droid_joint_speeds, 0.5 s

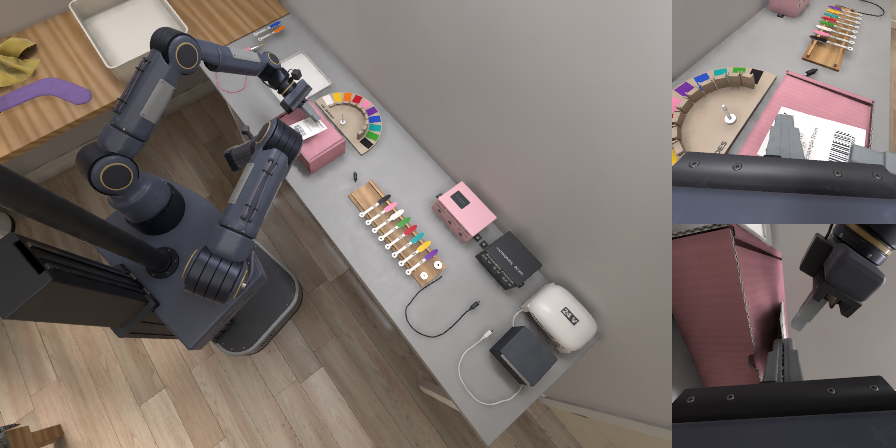R joints -20 88 21 92 36 -95 53, 553 61 106, 96 -19 -21, 20 -4 98, 0. L joints 2 70 -7 60 52 58 60, 642 46 113, 12 -81 -57, -99 -14 0, 0. Torso joints 570. Base. Camera 129 -495 1063, 26 22 -94, 66 -75 0

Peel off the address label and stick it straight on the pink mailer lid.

[0.00, 0.00, 0.00, 0.00, 0.00, 0.00, 0.00, 1.00, 0.03, 0.07, 0.01, -0.04, 0.00, -0.02, -0.04, 0.97, 0.000, 0.000, 0.000, 0.000]
